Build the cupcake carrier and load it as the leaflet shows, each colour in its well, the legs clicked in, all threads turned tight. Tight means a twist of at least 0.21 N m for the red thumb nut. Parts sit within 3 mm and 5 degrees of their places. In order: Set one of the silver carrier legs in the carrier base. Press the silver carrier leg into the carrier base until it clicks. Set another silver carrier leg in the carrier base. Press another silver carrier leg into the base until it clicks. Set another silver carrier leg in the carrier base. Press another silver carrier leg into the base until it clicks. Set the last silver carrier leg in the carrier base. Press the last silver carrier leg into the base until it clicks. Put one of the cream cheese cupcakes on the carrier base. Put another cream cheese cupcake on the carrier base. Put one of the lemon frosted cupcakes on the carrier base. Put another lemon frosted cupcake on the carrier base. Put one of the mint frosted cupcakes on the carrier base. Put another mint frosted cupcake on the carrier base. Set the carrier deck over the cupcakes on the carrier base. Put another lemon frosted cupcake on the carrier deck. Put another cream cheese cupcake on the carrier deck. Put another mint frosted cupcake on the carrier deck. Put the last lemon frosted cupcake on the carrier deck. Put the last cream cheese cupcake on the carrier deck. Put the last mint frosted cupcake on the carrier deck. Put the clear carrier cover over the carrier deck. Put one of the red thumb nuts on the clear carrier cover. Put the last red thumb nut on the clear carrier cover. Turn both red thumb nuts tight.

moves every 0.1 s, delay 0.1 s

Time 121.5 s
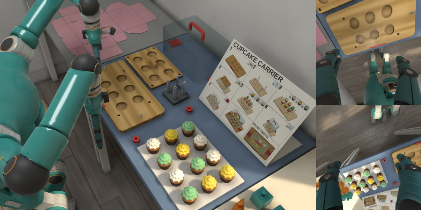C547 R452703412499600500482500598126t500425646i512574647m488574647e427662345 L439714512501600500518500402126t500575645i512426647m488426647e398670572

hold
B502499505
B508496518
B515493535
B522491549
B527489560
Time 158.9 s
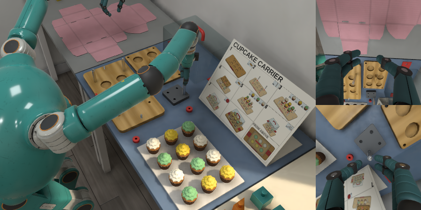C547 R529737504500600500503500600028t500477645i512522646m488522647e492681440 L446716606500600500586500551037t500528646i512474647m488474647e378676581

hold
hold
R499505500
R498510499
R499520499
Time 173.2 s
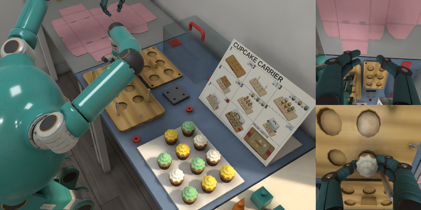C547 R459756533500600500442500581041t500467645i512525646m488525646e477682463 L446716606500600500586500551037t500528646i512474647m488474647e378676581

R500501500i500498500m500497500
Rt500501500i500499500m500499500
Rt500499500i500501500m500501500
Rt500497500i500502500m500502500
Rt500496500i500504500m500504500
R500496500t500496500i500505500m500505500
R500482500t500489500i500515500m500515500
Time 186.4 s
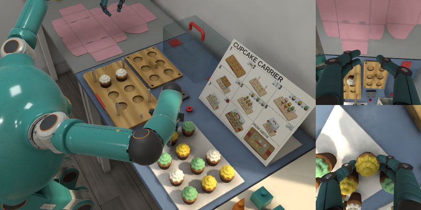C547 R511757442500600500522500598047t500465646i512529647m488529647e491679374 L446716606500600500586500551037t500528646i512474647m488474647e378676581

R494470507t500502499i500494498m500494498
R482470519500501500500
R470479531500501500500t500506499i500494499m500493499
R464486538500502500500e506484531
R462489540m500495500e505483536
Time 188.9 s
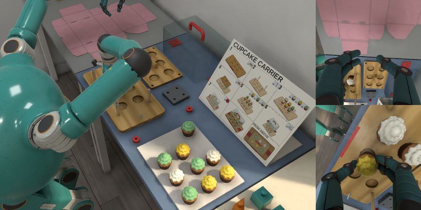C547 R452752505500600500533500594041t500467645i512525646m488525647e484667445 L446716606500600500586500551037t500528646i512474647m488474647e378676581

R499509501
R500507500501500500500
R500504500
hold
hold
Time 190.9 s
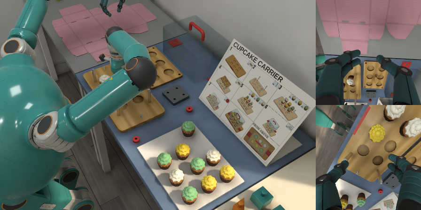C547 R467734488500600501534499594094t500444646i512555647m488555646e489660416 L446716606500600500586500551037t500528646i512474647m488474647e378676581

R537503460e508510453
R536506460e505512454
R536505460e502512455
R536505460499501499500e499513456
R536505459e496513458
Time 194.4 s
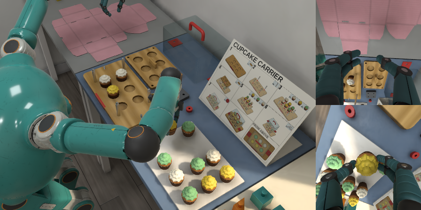C547 R507740449500600500536500593044t500465646i512526647m488526646e490673377 L446716606500600500586500551037t500528646i512474647m488474647e378676581

R473488545
R473488546
R473488546e502485542
R472488545501500501500e499485543
R472488545i500495499m500495499e497487543
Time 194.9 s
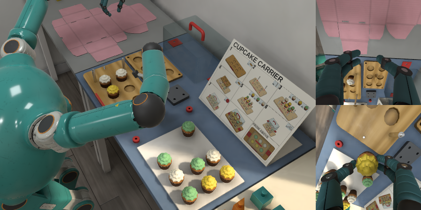C547 R493734473500600500536500593043t500466645i512526647m488526646e493666400 L446716606500600500586500551037t500528646i512474647m488474647e378676581

R472490545e495489544
R473496545
R473505544
R474516542
R476524540e492508544
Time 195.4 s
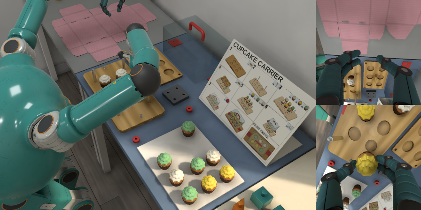C547 R478734498501600499536500593042t500466645i512525647m488525646e490664426 L446716606500600500586500551037t500528646i512474647m488474647e378676581

R476529538e491511543
R477530535500500501500e491515540
R483529527e493515531
R490527517e496513520
R496515508
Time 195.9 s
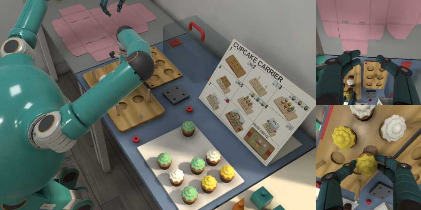C547 R469750514500600499536501593042t500466645i512525646m488524646e485671446 L446716606500600500586500551037t500528646i512474647m488474647e378676581

hold
Rt500506499
hold
R500500500
R500504502501500500500
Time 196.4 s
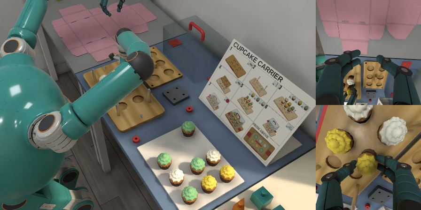C547 R469751515500600500536500593041t500466645i512525646m488524646e485672446 L446716606500600500586500551037t500528646i512474647m488474647e378676581

R500507505
R500509504
R500509501
R500507500
R500504500
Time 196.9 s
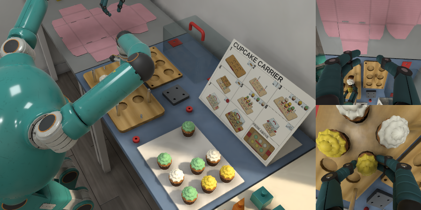C547 R469755516500600500536500593041t500467645i512525646m488524646e486674448 L446716606500600500586500551037t500528646i512474647m488474647e378676581

hold
hold
hold
R500501500t500503500i500498500m500498500
Rt500499500i500500501m500500501
Rt500498500i500502500m500502500
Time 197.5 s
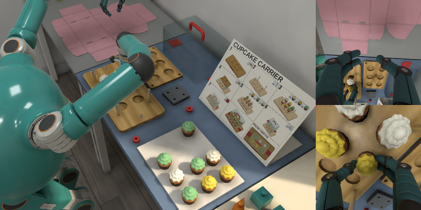C547 R469756516500600500536500593043t500465645i512526647m488525647e486675448 L446716606500600500586500551037t500528646i512474647m488474647e378676581

Rt500497500i500503500m500503500
R500500500t500496500i500504500m500504500
R500496500t500493500i500511500m500511500
R500481500t500485500i500519500m500519500
R502466498t500479500i500525500m500525500
R509461490t500485500e499480483
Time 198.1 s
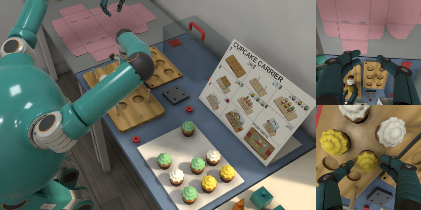C547 R469748516500600500536500593077t500450646i512544647m488544647e485671446 L446716606500600500586500551037t500528646i512474647m488474647e378676581

R520464480t500494499e504481473
R529475470i500504499e511489465
R536485463t500501500e514494459
R539491460499499500500m500501500
R539491460
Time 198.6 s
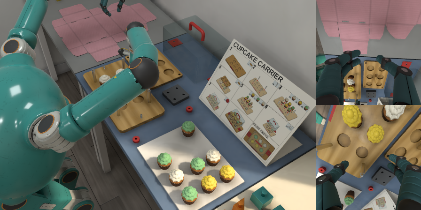C547 R484736499500600500536500593094t500444645i512555647m488554647e491666426 L446716606500600500586500551037t500528646i512474647m488474647e378676581

R538494460
R539498460500500499500e507503460
R539503460e505505462
R538506461499499499500e504508464
R538509460e503510467
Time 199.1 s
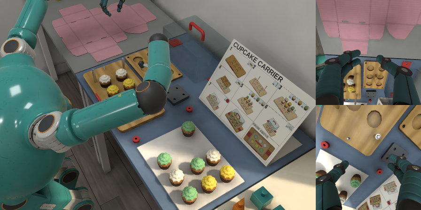C547 R505736477500600500535500594094t500444645i512555647m488555647e495669404 L446716606500600500586500551037t500528646i512474647m488474647e378676581

R539509460e501509468
R539509460e500510470
R537509462500499500500e499510472
R531508467
R524506475
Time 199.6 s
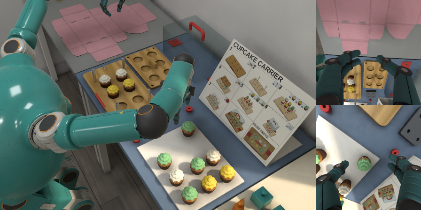C547 R524740456500600501533500594094t500444645i512555647m488555647e495674389 L446716606500600500586500551037t500528646i512474647m488474647e378676581

R514504486
hold
hold
hold
hold
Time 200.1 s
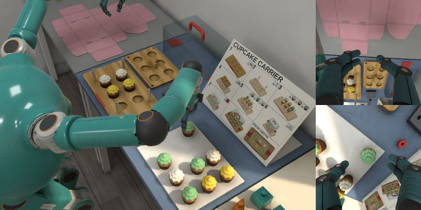C547 R528741453500600500533500594094t500444645i512555647m488555647e495676387 L446716606500600500586500551037t500528646i512474647m488474647e378676581

R501515499t500504500i500496500m500496500
R503529498t500512500i500488500m500489500
R503534498i500488500m500489500
R501529500t500508500i500488500m500489500e503507502
R499519500t500504500i500488500m500488500
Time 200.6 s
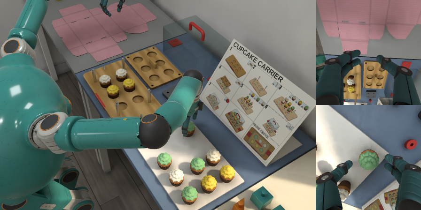C547 R529753452500600500533500594073t500454646i512544646m488545647e496679387 L446716606500600500586500551037t500528646i512474647m488474647e378676581

R500509500t500504500i500488500m500488500
Rt500505500i500488500m500488500
Rt500510500i500490500m500489500
Rt500512500i500495500m500495500
R499497501t500512500i500496500m500496500
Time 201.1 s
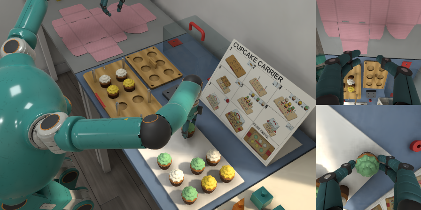C547 R528757452500600500533500594048t500464646i512529647m488529647e497680388 L446716606500600500586500551037t500528646i512474647m488474647e378676581

R498484502t500501499m500497499
R495470504t500502499i500494499m500493498
R484467514
R472472525t500506499i500494499m500493499e497484513
R465477531500501500500
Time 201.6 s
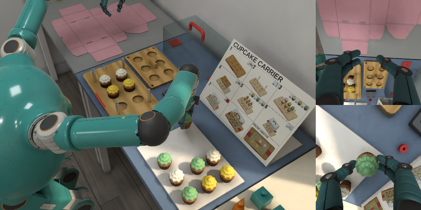C547 R522744458500600500533500594046t500464646i512526647m488527646e495675390 L446716606500600500586500551037t500528646i512474647m488474647e378676581

R463481533m500495499
R463483533
R463482533e497485527
R462482534500501501500e495484529
R462483534e494486531
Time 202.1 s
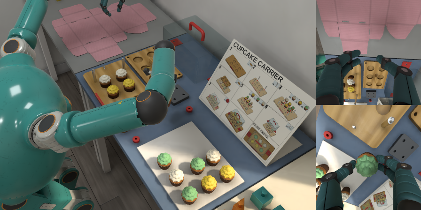C547 R504734474501600500535500594044t500465645i512525647m488526646e494669400 L446716606500600500586500551037t500528646i512474647m488474647e378676581

R462486534e493488532
R462489534e492489534
R463501533500501500500e493494535
R466515530e495500534
R476532521e500509527
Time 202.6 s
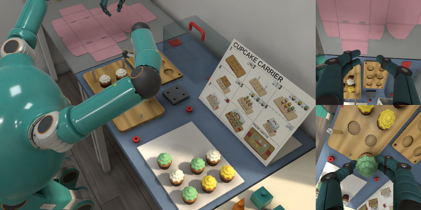C547 R482732494501600500536500593043t500466645i512525647m488526646e490663422 L446716606500600500586500551037t500528646i512474647m488474647e378676581

R487543512501500501500e504515519
R495543505e506517511
R498533501e505514507
R500518500
hold
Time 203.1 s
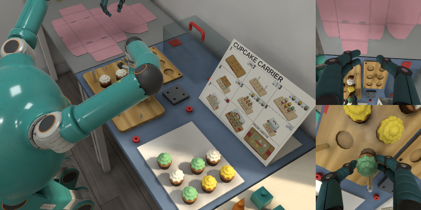C547 R479751498500600500536500593042t500466645i512525647m488526646e492670429 L446716606500600500586500551037t500528646i512474647m488474647e378676581

R500500500t500506499i500496499m500495500
hold
R500500500
R500505501
R500510503
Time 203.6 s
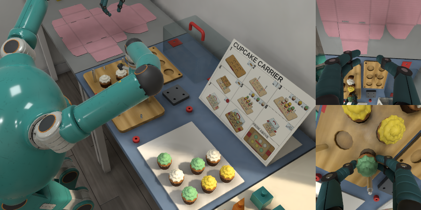C547 R479751498500600500536500593042t500466645i512524646m488525647e492671429 L446716606500600500586500551037t500528646i512474647m488474647e378676581

R500511502
R500509501
R500506500
R500504500
hold
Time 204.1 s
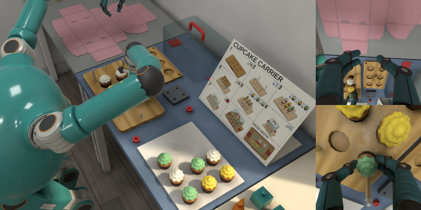C547 R479756499500600500536500593041t500467645i512524646m488525647e493673430 L446716606500600500586500551037t500528646i512474647m488474647e378676581

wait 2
R500501500t500502500i500498500m500498500
Rt500499500i500500501m500499500
Rt500498500i500502500m500502500
R500501500t500497500i500503500m500503500
R500500500t500496500i500504500m500504500
R500496500t500493500i500512500m500512500
R500483500t500485500i500519500m500519499
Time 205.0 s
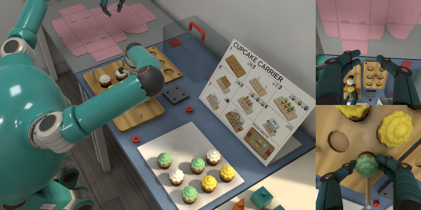C547 R479756498500600500536500593049t500463645i512528647m488529647e493673430 L446716606500600500586500551037t500528646i512474647m488474647e378676581

R501469499t500480500i500525500m500524499e495484492
R503459493500499500500m500519499e494480486
R504457485499498500500t500494500e495480479
R509465471499497500500m500504500
R513476460500495500500
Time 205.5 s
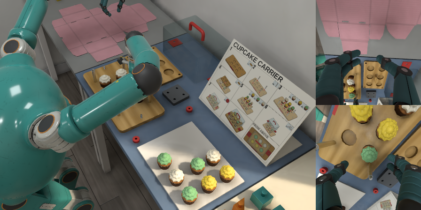C547 R480738494500600500534500594094t500443646i512554647m488554646e491664420 L446716606500600500586500551037t500528646i512474647m488474647e378676581

R515489454500494500500
R516497452499494500500i500501500e502503451
R516502451499494500500e500506451
R516504451499494499500e498509450
R516505451499494499500e495511451
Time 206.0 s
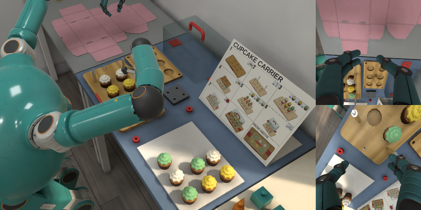C547 R488734468500600501524499597094t500444646i512555647m488555647e492667392 L446716606500600500586500551037t500528646i512474647m488474647e378676581

R516506451499494500500e492513452
R516505451499494500500e488514452
R516505451499494500500e485515453
R516505451499494500500
R516505451499495500500
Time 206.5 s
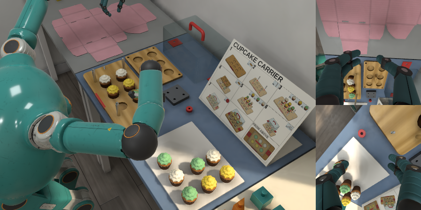C547 R496737441500600500512500599094t500444646i512555647m488555647e485675366 L446716606500600500586500551037t500528646i512474647m488474647e378676581

R516505451499495500500
R516505452499494499500
R513507460499495499500
R509507471499497500500
R505504484499498500500
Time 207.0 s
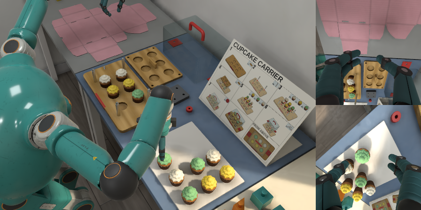C547 R503740417500600500502500600094t500444646i512555647m488555647e473684349 L446716606500600500586500551037t500528646i512474647m488474647e378676581

hold
hold
hold
hold
hold
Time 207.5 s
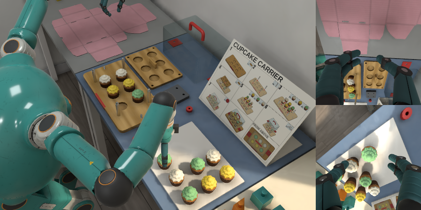C547 R504741415500600500501500600094t500444646i512555647m488555647e473684348 L446716606500600500586500551037t500528646i512474647m488474647e378676581

R499516501t500509500i500493500m500492500
R499531501t500512500i500489500m500488500
R500534501i500489500m500488500
R500529501t500506500i500489500m500488500
R499520500t500504500i500489500m500488500
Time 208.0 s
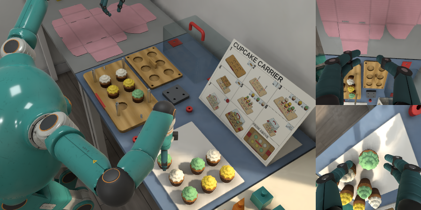C547 R503754415500600499501501600070t500456646i512543647m488542647e474685349 L446716606500600500586500551037t500528646i512474647m488474647e378676581

R500510500t500504500i500488500m500488500
Rt500506500i500488500m500488500
Rt500511500i500494500m500495500
Rt500512500i500494500m500495500
R500497500t500501500i500498500m500499500
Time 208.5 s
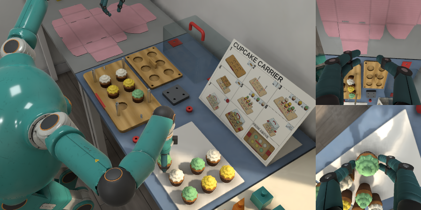C547 R503757415500600500501500600048t500465646i512530647m488530647e474685349 L446716606500600500586500551037t500528646i512474647m488474647e378676581

R499483502501499500500t500501499i500495499m500494499
R496470506501496500500t500502499i500494498m500492498
R487470520500488500500t500506499i500494499
R479476536499480500500m500495499
R475482544499476500500e522482531
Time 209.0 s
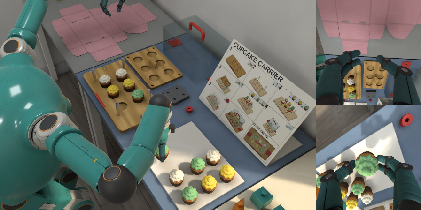C547 R498745424501600500484500599046t500464646i512527647m488527646e477682353 L446716606500600500586500551037t500528646i512474647m488474647e378676581

R473486546500475501500i500497499e521479535
R472487545500475501500e520479539
R472488545500474501500e519480542
R473488546501474500500e516481545
R473488546501475500500e513482547
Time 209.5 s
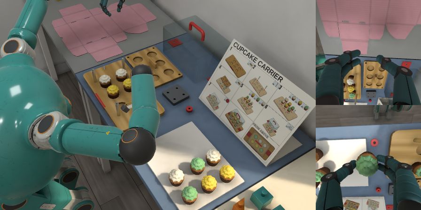C547 R484737449500600500440500580044t500465646i512526646m488526646e488671375 L446716606500600500586500551037t500528646i512474647m488474647e378676581

R472488545500475501500t500506499i500496500m500495499e510483549
R472487545501474501500e507486550
R472488545501474500500e504488550
R473490545500474500500e501489551
R473498544500475501500e499494552
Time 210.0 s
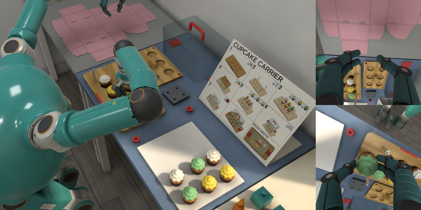C547 R471731471501600500411501547043t500466645i512526647m488526646e491664398 L446716606500600500586500551037t500528646i512474647m488474647e378676581

R474510541501477501500e499502549
R482529530501483500500t500506499i500496499m500494499e503511538
R490542518501490500500e506518528
R495542507e507518516
R498533502501499500500e505515510
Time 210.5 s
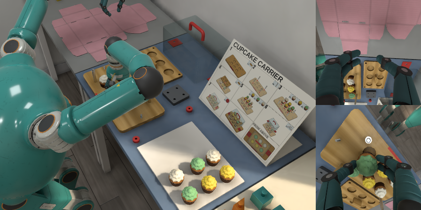C547 R461746487500600500401500516042t500466645i512525647m488525646e493669423 L446716606500600500586500551037t500528646i512474647m488474647e378676581

R500518500e503508504
R500506500
R501501499500500500500
R500500499
R500500500
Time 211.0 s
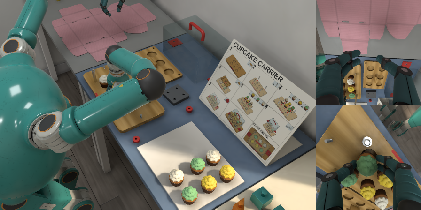C547 R461751487500600500401500516041t500467645i512525647m488525646e494671425 L446716606500600500586500551037t500528646i512474647m488474647e378676581

R499504501
R498510501
R498511501
R499509500
R500506500
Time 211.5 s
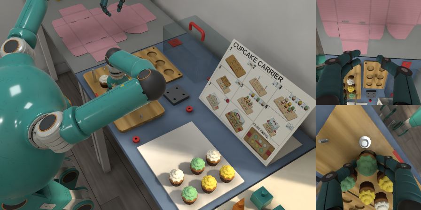C547 R461755488500600500401500516041t500467645i512525647m488525646e494673426 L446716606500600500586500551037t500528646i512474647m488474647e378676581

R500504500
R500502500
hold
hold
R500502500t500502500i500499500m500498500 L511505490
Rt500499500i500500501m500500501 L522511478
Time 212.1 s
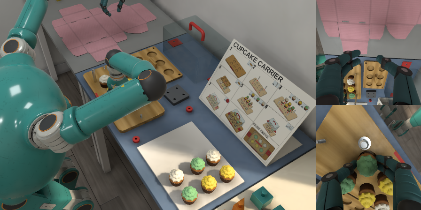C547 R461756488500600500401500516041t500467645i512524646m488525646e495674427 L447716606500600500586500551037t500528646i512474647m488474647e379676581

Rt500498500i500502500m500502500 L530515470
Rt500497500i500503500m500503500 L533516467
R500499500t500496500i500504499m500504499 L535517465
R500495500t500492500i500512500m500511500 L535517465e528502490
R501482500t500485500i500519500m500519500 L535517465e529502488
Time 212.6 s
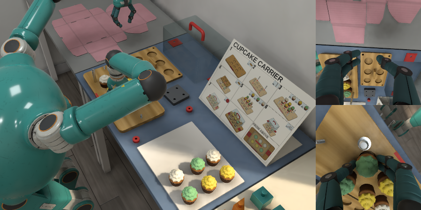C547 R461756488500600500401500516048t500463645i512528646m488528646e494674426 L464725588500600500586500551037t500528646i512474647m488474647e392678578

R502469499500499500500t500479500i500525500m500525500e495484490 L535516466e530504487
R506459495500496500500t500485500e495481483 L535517466e532506484
R511456490500493500500t500494500e496483476 L535517465
R518463483500488500500e500491469 L535518465
R524472477500484500500e502498466 L534517466
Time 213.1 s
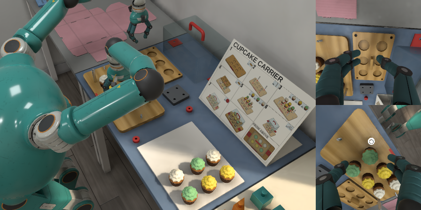C547 R464737485500600501400500508094t500443646i512554647m488554647e493666415 L483734569500600500586500551037t500528646i512474647m488474647e410681568

R527478475499483500500e502501465 L529514472
R527480475499483500500e501502467 L522510479501500499500
R526480476500482499500e500503468 L511506488
R526481476500482499500e499504470 L503502496
R526482475499483499500e498504472
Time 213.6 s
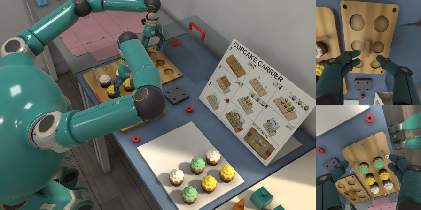C547 R478725471500600501403500475094t500444646i512555647m488555646e493667397 L494740558500600501586500551037t500528646i512474647m488474647e420684561

R526481476499483500500e496502474
R524483478499484500500e496502478
R519486482500487499500e497504483
R511492490500493499500
hold
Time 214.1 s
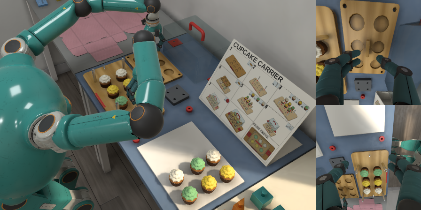C547 R490717460500600501414500449094t500444646i512555647m488555646e491669386 L494740558500600501586500551037t500528646i512474647m488474647e419684561

hold
hold
R500500500 L500512500t500495500i500504500m500504500
L499524500t500487500i500512500m500512500
L499531500t500487500i500512500m500512500
